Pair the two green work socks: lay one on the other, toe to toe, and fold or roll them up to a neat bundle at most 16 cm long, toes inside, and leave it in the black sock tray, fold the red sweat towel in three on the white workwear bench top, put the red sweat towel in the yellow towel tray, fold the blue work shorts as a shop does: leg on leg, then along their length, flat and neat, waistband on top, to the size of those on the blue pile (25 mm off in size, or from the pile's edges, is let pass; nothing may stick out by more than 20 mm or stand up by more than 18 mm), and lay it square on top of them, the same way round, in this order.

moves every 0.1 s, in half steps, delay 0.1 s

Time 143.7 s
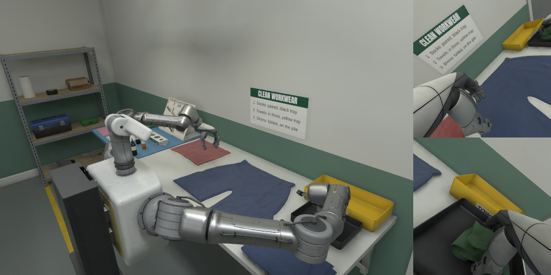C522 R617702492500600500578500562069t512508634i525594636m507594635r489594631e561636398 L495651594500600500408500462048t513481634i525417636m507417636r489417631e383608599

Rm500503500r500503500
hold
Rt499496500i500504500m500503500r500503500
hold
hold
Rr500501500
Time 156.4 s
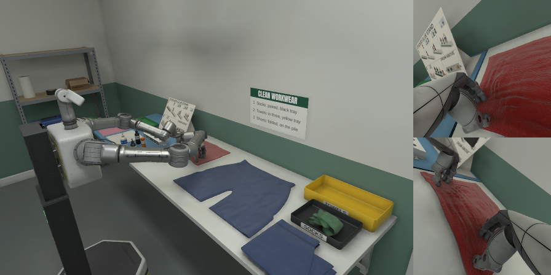C522 R472704665501600502545498589043t514522634i525581635m507581635r489582631e454642555 L436705715501600502475502403027t516468632i524428635m507423634r489425631e342643708

R475502490500512500500 L498500506500512500500t499502501r500504500
R471502488500514500500 L497502508500514500500t499502501m500501501r500503500
R467502490500516500500t500498500 L497502508500516500500t499502501
R465502490498516500500m501500500 L497502510500518500500t499502501r500502500
R462504492498516500500t500497500 L499502510500518500500r500502500
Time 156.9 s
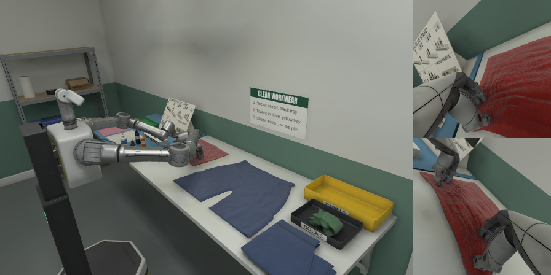C522 R465704663501600502554498584043t514522634i525581635m506581635r489582631e454641554 L436705716500600502464502407027t515470634i524428634m506426635r489430631e338643710

R462502492500516500500i501500500 L499502510500518500500m500501500
R462502492500518500500 L499504508500518500500
R462504494500518500500t500498501 L499504508500518500500i501500501r500501500
R462502496498516500500 L499504508500518500500
R462502496498516500500m500500501 L499502508500518498500
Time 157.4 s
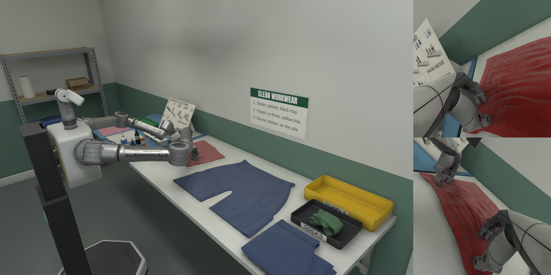C522 R457704661502600502566498575044t514521634i525581635m507581635r489582631e454641556 L437705719500600501449501414028t515472634i525428635m506427635r489432631e335642713

R462504496500516500500i500499500 L499504508500518498500i500501500r500501500
R460504495500518500500 L499504508500518500500
R460504495500518500500 L502504506500518500500
R462504498498516500500m500499500 L502504506500518500500
R468504498498514500500i499500499 L502502504500516500500
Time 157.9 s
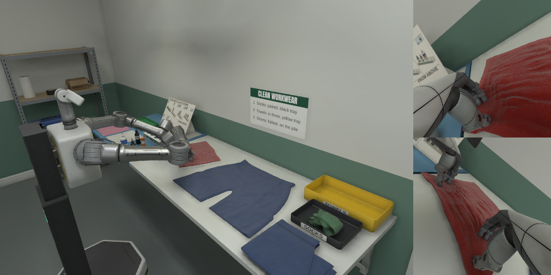C522 R448704660502600502577498564044t514521634i525580635m507581636r489582631e453642560 L437705720501600501436501423027t515472634i525430635m506427635r489433631e332641714

R474504500500510500500 L502502504500512500500
R482504499500508500500t500497500m499500499 L500502502500508498500
hold
Ri500500501
hold
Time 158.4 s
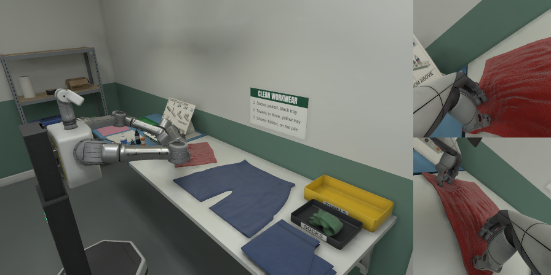C522 R444704660502600501581498558044t514521634i524580635m506581635r489582631e452642563 L438704721501600501430501428027t515472634i525430635m506427635r489433631e331641715

hold
R494502500m501500500 L500504500502500500500
R490502499500502500500i501501500 L502504502502502500500
R486502499502506500500m501500501 L502502502502506500500
R480504499502508500500 L502504502502510500500
R474504500500510500500 L502504502500512500500
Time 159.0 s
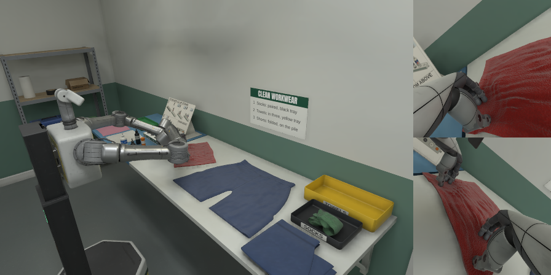C522 R441704660502600502583498556045t514521634i525581635m507581635r489582631e452643564 L438705721501600502428502431028t515472634i525430635m506427635r489433631e331641715

R470502502498514500500 L502502502500514500500
R468504502500516500500i500499500 L504502502500516500500
R464504502500516500500m499499500 L504502502500518498500
R464502502500516500500 L504502500500518498500
R464502504500516500500 L504504498500518500500
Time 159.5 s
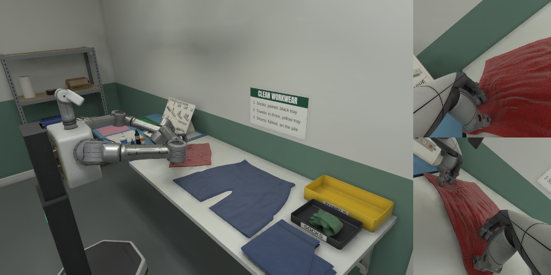C522 R434704660502600501590498544044t514521634i525581635m506581636r489582631e449644571 L440704722501600501419502442028t515472634i525430635m506427635r489433631e329640716

R466504504500516500500t499497501 L506502498500516500500
R468504504498516500500 L506502498502516500500
R468504504498516500500 L506502498502518498500
R468504504500518500500 L506502498500518498500
R466504506500518500500i499500500 L506504496500518500500
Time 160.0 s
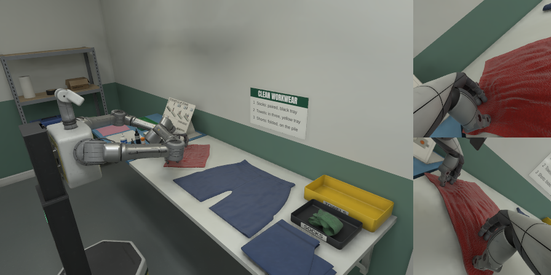C522 R426704662502600501595498531044t514521634i525581635m506581636r489582631e445646579 L441704721502600501411502455028t515473634i525430635m506427635r489433631e329639716

R468504506500516500500 L506504496500518500500
R469504508500516500500 L508502495500518500500
R469504508500516500500m501500499 L508502495500518500500
R471502508500516500500 L508504495500516498500
R471502508500516500500i501500500 L509502493500516498500
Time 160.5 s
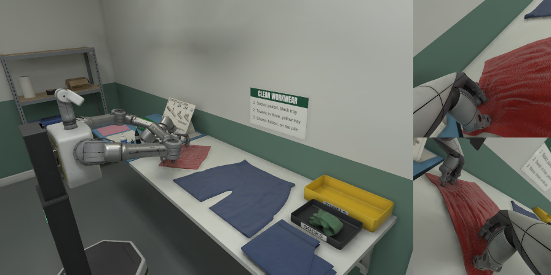C522 R419704664501600501599498516044t514521635i524581635m507580635r489582631e440648587 L443705721502600501405502469029t515473634i525430635m506427635r489433631e330638716

R471504510500516500500m500501500 L509502493500518500500
R471502510500518500500t500497500 L509502491500518500500
R473502510500518500500 L509502491500518498500
R475502510498516498500m500500501 L509502489500518498500
R475502510498516498500 L509502489500518500500
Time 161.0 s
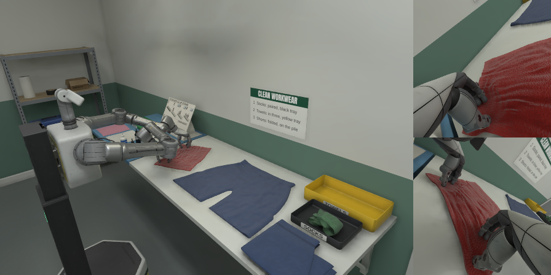C522 R412704667502600500600498502044t514521634i525581635m507581635r489582631e434649595 L445704719502600501401502484029t515473634i525430635m506427635r489433631e332637715

R475502512500516500500 L511502489500518500500
R477504513500516500500m499500500 L511502489500518500500
R479504513500516500500t499497499 L511502489500518500500
R477502515500516500500 L509502489500518500500
R479502515500516500500i500499500 L509502487500518498500
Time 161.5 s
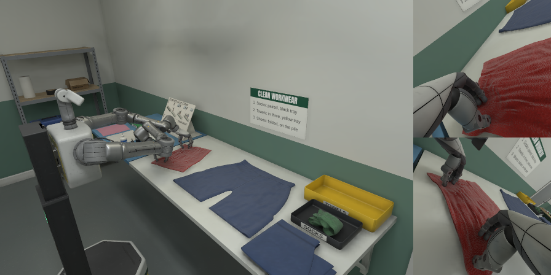C522 R407704671502600500599498487044t514521633i525581635m506581635r489582631e428649603 L448704717502600501400502500029t515473634i525430635m506427635r489433631e335636713

R481502515500516500500 L509502487500516498500
R481502515500516500500t500501501i500498500m500499500r500497500 L509502485500516500500
R483502515500516500500t500506500i499496500m500498500r500494500 L509502487500516500500
R485502513502514500500t500511499i499493499m500497499 L509502489500514500500
R489502509502510500500t500508499m500496499r500495500 L507502490500512500500
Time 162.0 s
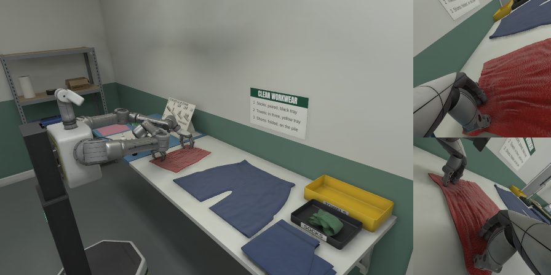C522 R403704675502600499596498474037t515526633i524578635m506580635r489577631e422645610 L450704715502600500401502514028t515473634i525430635m506427635r489433631e338636712

R492502505500506500500t500504500m500497500 L505502490500508500500
R494502506500504500500t499499501i500499500r500497500 L500504494500504500500
R491502507t499497501m500499501r500497500 L494502502500502500500
R489502511r500497500 L490502507
R485502515i501499500m500499500 L485504513
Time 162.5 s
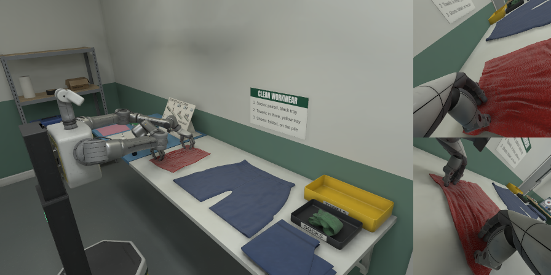C522 R401704677502600500595498470030t515530633i524575635m506576635r489572631e419644612 L450704715502600500402502518027t515471634i525430635m506427635r489433631e339636711

R483502517 L483504517
R483502519t499497500r500499500 L481504519
R483502519t499497501 L481504519
R483502517 L483504517
R485502515t499497501 L485504515
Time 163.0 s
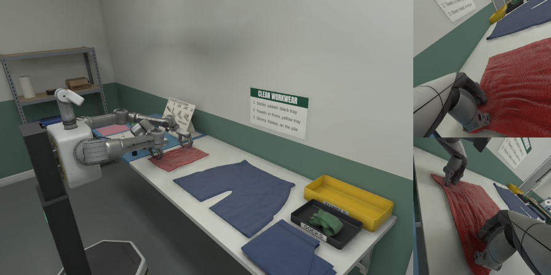C522 R397704682502600499595498470030t515529633i525575635m506576635r489570631e413643616 L446705719502600500402502518025t515470634i525429635m506427635r489433631e335637713

R489504511 L489504511
R494504506 L492504505
hold
hold
hold
R498494498 L498494498
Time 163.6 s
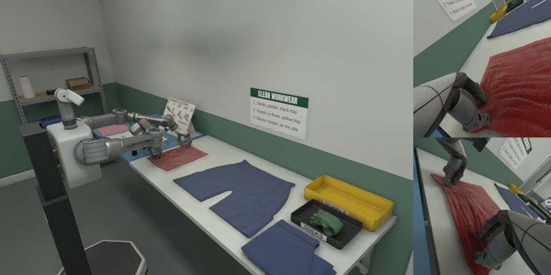C522 R396704684502600500595498470030t515529634i525575635m506576635r489570631e412643618 L445705721502600500402502518025t515469634i525429635m506427635r489433631e334637714

R498484498e502482502 L498484498
R502470494500496500500t499496500i500501500m500501500r500503500e510464501 L496470496498498500500t499503500i500497500m500498500r500497500
R505458490500492500500t499495500i500505501m500504501r500508500e516450499 L493456491498496500500t499506500i500493500m500495500r500490500
R511458479500486502500t499494500i500506501m500505501r500511500e531444488 L485452485500492502500t499508500i500490500m500493500r500486500
R516466471500482502500i500505500e539446479 L477460478500488502500t499507500m500494500
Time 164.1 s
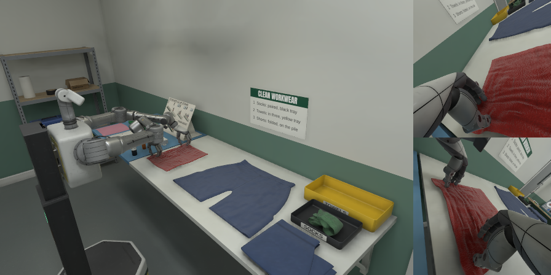C522 R396698682502600500597498476040t514522634i525579636m506579636r489577631e415634617 L443697720502600499401502515037t514476634i525423635m506422635r489424631e331632716

R523472457500476500500e548438469 L464466474500484500500r500494500
R525476450500470500500e553432461 L454472467500482500500
R530478440498466500500e555424451 L444472462500478500500
R532480434498464502500e552424447 L441476456500476500500
R533484432498464502500e554440437 L435482454500476500500
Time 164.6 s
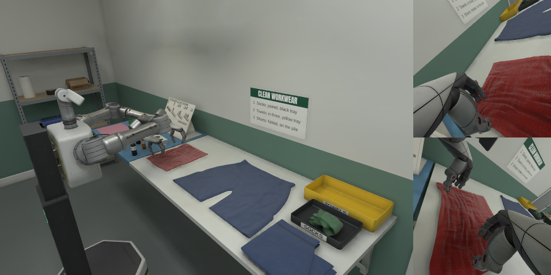C522 R403692669502600500600498502045t514520634i525581635m506581636r489582631e429615606 L431690713502600500400502498045t514480634i525419635m507419635r489418631e318626722

R532488434500464500500 L435484454498476500500
R532492440500466500500 L435490454498476502500
R528494444498468500500 L437492454498476502500
R523496451498470500500 L441498456500476502500
R519498457500472500500 L445500456500478502500
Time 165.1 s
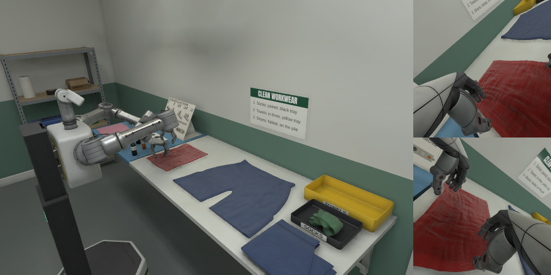C522 R411690655502600500595498532045t514520634i525581635m506581636r489582631e441607589 L415687701502600501403503476045t514480634i525419635m507419635r489418631e305628725

R517500461500474500500 L445504456500478502500
R516502463500476500500 L445506456498478500500
R516502465500478500500 L443510456498478500500e484514501
R516504465500478500500 L443512454500478502500e490510501
R514506467500478500500 L443514452502478502500e496518500
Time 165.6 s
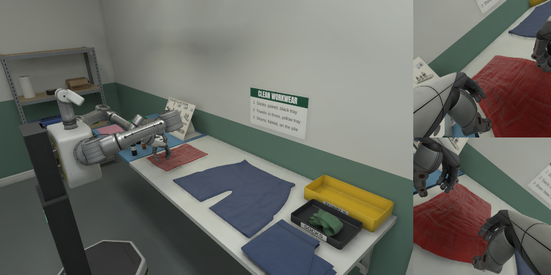C522 R415691646502600501585498552045t514520634i525581635m506581636r489582631e448605576 L401689691503600501410503457045t514480634i525419635m507419635r489418631e299631725

R512508471500478500500 L445516454500478502500
R510508475502480498500 L449516459500480500500
R507512478502484498500 L454518463500484500500
R505508486500490500500 L468514472500488502500
R503504492500494500500 L481510483500492502500
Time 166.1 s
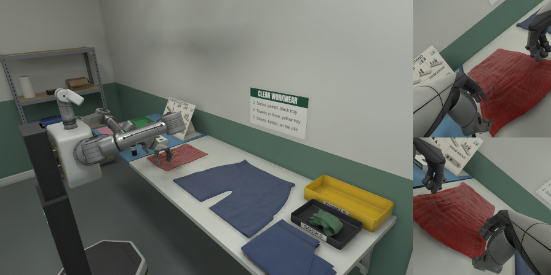C522 R418694640502600502576497565045t514520634i525581635m506581636r489582631e451605567 L389693681504600501418504443045t514480634i525419635m507419635r489418631e298638725

L491506489
hold
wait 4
L500498498
hold
L500500496
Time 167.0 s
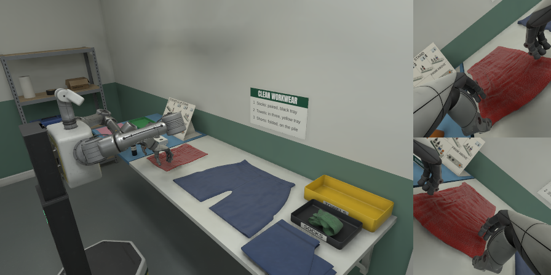C522 R418694640503600502575497566045t514520634i525581635m506581636r489582631e451605566 L388694680503600501419503442045t514480634i525419635m507419635r489418631e299639725

hold
L500498498
hold
R500500498 L500500498
R500504498 L500504498
R502510498 L500510498502498500500
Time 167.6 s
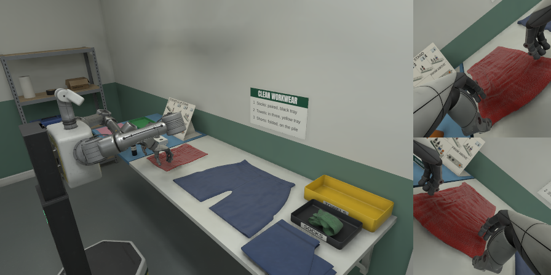C522 R418694640503600502575497566045t514520634i525581635m506581636r489582631e451605566 L388694680503600501419503442045t514480634i525419635m507419635r489418631e299640725

R502518500 L498518498
R502522500502500498500 L498522498502498498500
R502524500 L500524498e502514498
R502524500502502498500 L500522498502500498500
R504524500502502498500 L500522498
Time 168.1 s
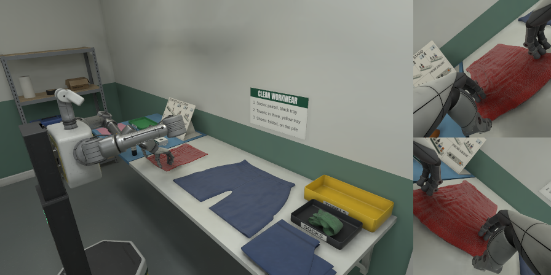C522 R419700641503600503575495566045t514520634i525581635m506581636r489582631e452610567 L388700680504600503419505441045t514480634i525419635m507419635r489418631e300643724

R504520500 L500518498502498498500
R502514498 L500514498
R500506498 L500508498
R498502498
L498498498
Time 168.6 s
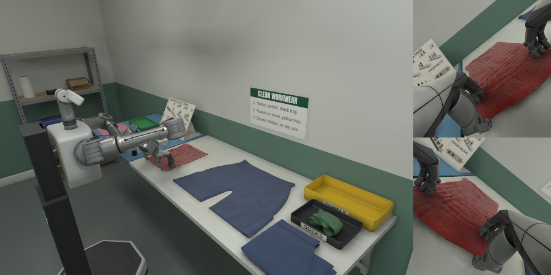C522 R420703641504600504576495565045t514520634i525581635m506581636r489582631e452613568 L388704680505600504420506440045t514480634i525419635m507419635r489418631e300647723

hold
hold
R500502498 L500502498
R500508498 L500506498
R500512498 L498506498
R500510498 L498502498
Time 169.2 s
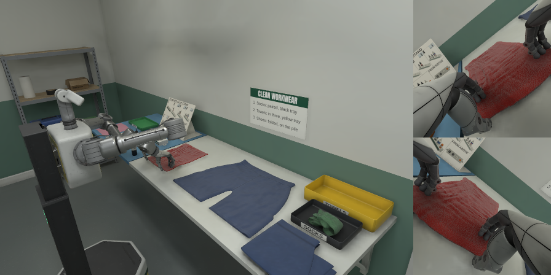C522 R420704641504600504576495565045t514520634i525581635m506581636r489582631e452613568 L388704680505600504420506440045t514480634i525419635m507419635r489418631e300647723

R500510498 L500502498
R500508498m501501499 L502506498
L500508500
R500506498m501501500 L500508498
Ri499500501
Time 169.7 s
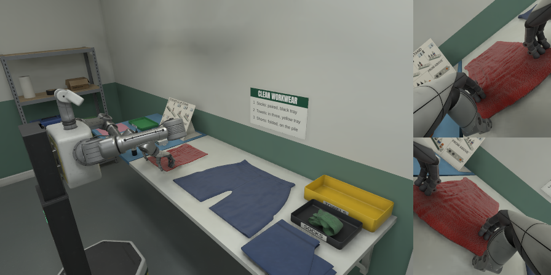C522 R420705641504600503576495565045t514520634i525581635m507581635r489582631e452613568 L388705680505600504420506441045t514480634i525419635m507419635r489418631e300647723

L500506498
L500504498
hold
Rt500500501m499501501 Lt500499500
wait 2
R500506498t500501500i500497499m500499500r500498500 L500504500m500499500r500502500
R502506500t500502500i501498499m500497500 L502504500t500495500i500502500m500501500r500505500
R502506500502500498500t501504500i501497500m500496500r500497500 L504504500t501490499i499505500m500502500r500505500
R504504500t500505499i500498500m500499499r500495500 L504504502t501484498i499508499m500504500
